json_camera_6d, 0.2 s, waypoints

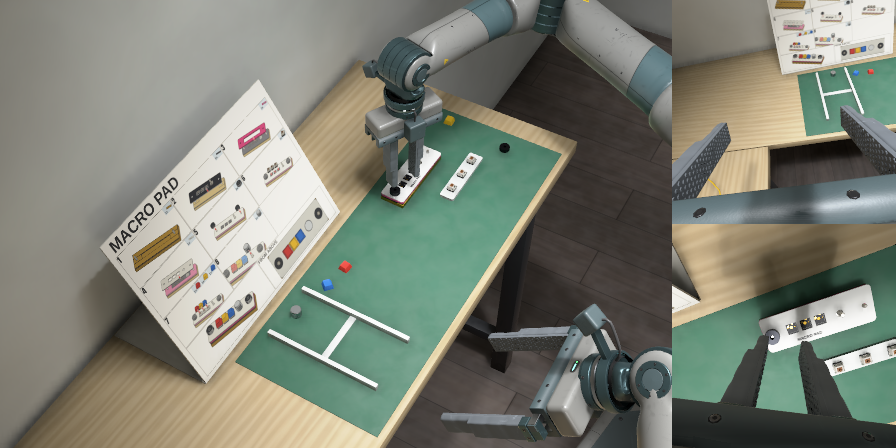R 121 -91 1845, 4 65 76, 87 -40 30, 36. L 176 196 1268, -70 11 71, 50 -63 59, 128. Base. Camera 1423, -4 -64 -76
{"right": {"position": [0.121, -0.091, 1.845], "rotation": [-0.498, -0.649, 0.576, 0.867, -0.402, 0.296], "gripper": 0.036}, "left": {"position": [0.176, 0.196, 1.268], "rotation": [-0.507, -0.771, -0.386, 0.504, -0.628, 0.593], "gripper": 0.128}, "base": [0.000, 0.000, 0.000]}

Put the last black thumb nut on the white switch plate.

{"right": {"position": [0.158, -0.113, 1.852], "rotation": [-0.832, -0.399, 0.386, 0.553, -0.649, 0.522], "gripper": 0.036}, "left": {"position": [0.177, 0.195, 1.268], "rotation": [-0.506, -0.771, -0.386, 0.504, -0.628, 0.593], "gripper": 0.128}, "base": [0.000, 0.000, 0.000]}
